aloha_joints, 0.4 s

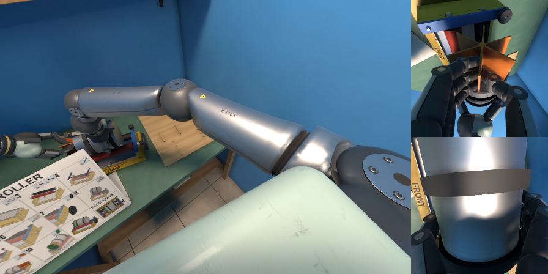R joints 84 -16 -96 47 -58 -22 148, 682 198 972, 50 18 -85, 87 -5 50, 113, tips 0 -67 146, 23 64 147, 0 64 147, -23 72 147. L joints 81 57 -85 76 -57 19 -81, 670 324 1005, 32 -50 -80, 90 -10 42, 0, tips 0 9 144, 23 -7 146, 0 -6 146, -23 -6 146. Torso joints 801. Base. Head -27 54. Camera 121 -29 1518, 53 -27 -81, -45 -89 0
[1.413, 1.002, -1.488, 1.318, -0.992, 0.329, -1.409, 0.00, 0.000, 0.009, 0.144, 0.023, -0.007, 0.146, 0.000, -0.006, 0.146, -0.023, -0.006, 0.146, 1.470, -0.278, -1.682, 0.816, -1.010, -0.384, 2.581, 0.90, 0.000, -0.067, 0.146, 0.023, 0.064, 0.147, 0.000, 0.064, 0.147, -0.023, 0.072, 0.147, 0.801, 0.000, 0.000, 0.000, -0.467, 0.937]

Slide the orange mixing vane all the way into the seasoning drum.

[1.413, 1.002, -1.488, 1.317, -0.992, 0.329, -1.408, 0.00, 0.000, 0.009, 0.145, 0.023, -0.006, 0.146, 0.000, -0.005, 0.146, -0.023, -0.005, 0.146, 1.468, -0.270, -1.682, 0.824, -1.004, -0.383, 2.580, 0.78, 0.000, -0.025, 0.147, 0.023, 0.038, 0.149, 0.000, 0.037, 0.150, -0.023, 0.059, 0.151, 0.801, 0.000, 0.000, 0.000, -0.467, 0.937]
